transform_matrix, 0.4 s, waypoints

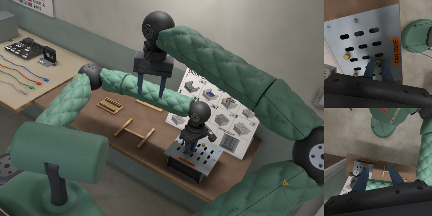R 430 -4 482, 0 0 -100, -47 88 0, 54. L 668 -92 95, 0 0 -100, -93 37 0, 20. Base. Camera -243 -410 1034, 70 37 -61, 55 -82 13
right matrix: -0.882 -0.471 -0.001 0.430 -0.471 0.882 -0.004 -0.004 0.003 -0.003 -1.000 0.482; gripper: 0.054
left matrix: -0.368 -0.930 0.000 0.668 -0.930 0.368 0.000 -0.092 0.000 0.000 -1.000 0.095; gripper: 0.020
base: 0.000 0.000 0.000

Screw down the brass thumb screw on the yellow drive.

right matrix: -0.881 -0.473 0.003 0.430 -0.473 0.881 -0.002 -0.004 -0.002 -0.003 -1.000 0.482
left matrix: -0.370 -0.929 0.001 0.668 -0.929 0.370 -0.003 -0.092 0.002 -0.002 -1.000 0.095; gripper: 0.000
base: 0.000 0.000 0.001
